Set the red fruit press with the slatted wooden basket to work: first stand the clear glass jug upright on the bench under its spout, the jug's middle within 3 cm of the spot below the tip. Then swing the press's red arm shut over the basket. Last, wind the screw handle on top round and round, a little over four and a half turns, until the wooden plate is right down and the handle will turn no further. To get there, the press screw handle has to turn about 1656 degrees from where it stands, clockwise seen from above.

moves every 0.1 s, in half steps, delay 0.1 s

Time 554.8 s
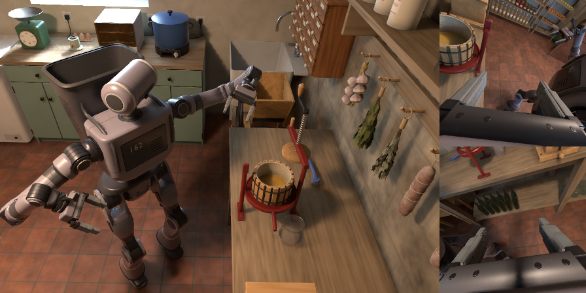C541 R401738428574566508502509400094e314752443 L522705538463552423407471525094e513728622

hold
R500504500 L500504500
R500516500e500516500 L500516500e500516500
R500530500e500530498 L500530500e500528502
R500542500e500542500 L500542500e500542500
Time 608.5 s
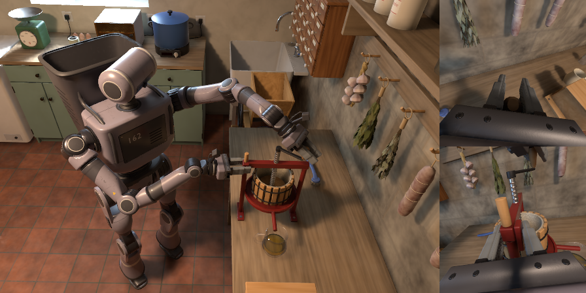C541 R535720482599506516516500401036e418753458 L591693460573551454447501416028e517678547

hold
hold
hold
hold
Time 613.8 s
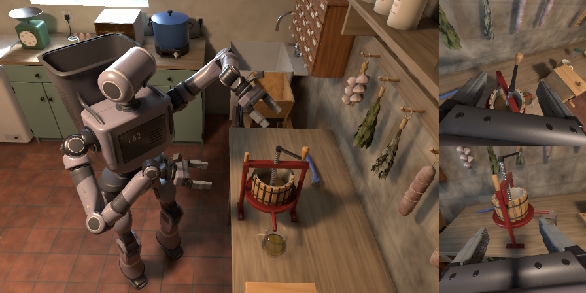C541 R495722469595527515516500401094e394757438 L553672489573551454446500416094e512662584

done
